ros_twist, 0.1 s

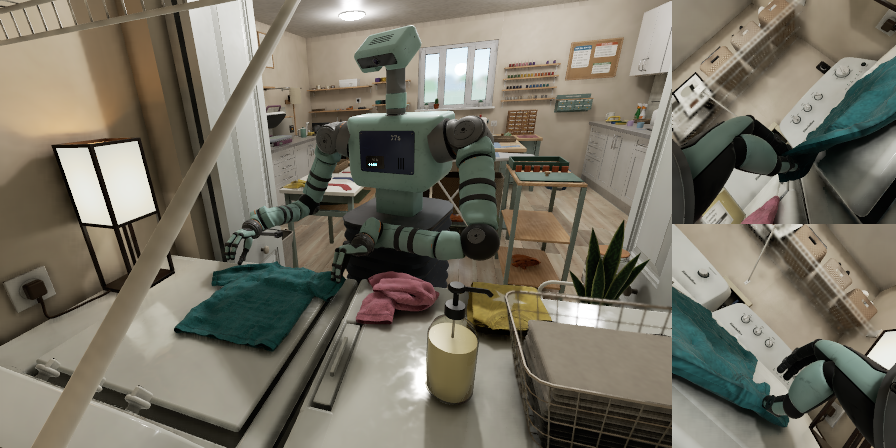R 492 -278 57, 68 22 -70, 67 21 72, 34, tips 13 16 104, 18 63 105, 4 62 105. L 426 33 50, 72 4 -70, -70 -1 -72, 0, tips 13 -33 106, 19 -42 105, 3 -40 106. Base. Camera 1013 470 470, -76 -55 -35, -57 82 -6

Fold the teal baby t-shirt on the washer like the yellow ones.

right_twist: {linear: {x: -0.021, y: -0.005, z: 0.000}, angular: {x: 0.00, y: 0.00, z: 0.00}}
right_gripper: {position: 0.034}
right_thumb: {thumb_x: 0.000, thumb_y: 0.000, thumb_z: 0.000}
right_index: {index_x: 0.000, index_y: 0.000, index_z: 0.000}
right_middle: {middle_x: 0.000, middle_y: 0.000, middle_z: 0.000}
left_twist: {linear: {x: -0.006, y: -0.006, z: -0.008}, angular: {x: 0.00, y: 0.00, z: 0.00}}
left_gripper: {position: 0.000}
left_thumb: {thumb_x: 0.000, thumb_y: 0.000, thumb_z: 0.000}
left_index: {index_x: 0.000, index_y: 0.000, index_z: 0.000}
left_middle: {middle_x: 0.000, middle_y: 0.000, middle_z: 0.000}
cmd_vel: {linear: {x: 0.000, y: 0.000}, angular: {z: 0.00}}
